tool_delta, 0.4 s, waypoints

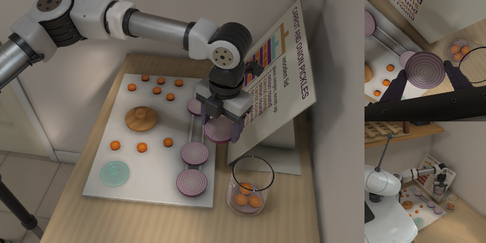R 84 562 480, 1 100 0, 76 0 -65, 72. Base. Camera 717, 0 75 66, 100 1 0

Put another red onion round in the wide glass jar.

R466568499500500482496
